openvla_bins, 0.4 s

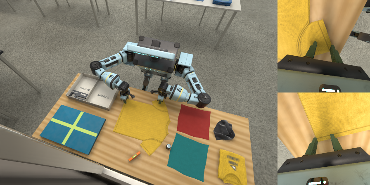R -114 70 1267, 2 54 84, -32 80 -51, 44. L 200 73 1265, 2 54 84, 32 -80 50, 44. Base. Camera 1136, -2 -54 -84

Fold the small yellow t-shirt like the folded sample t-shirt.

128 134 139 127 131 128 102 128 134 139 128 128 128 102 128 128 128
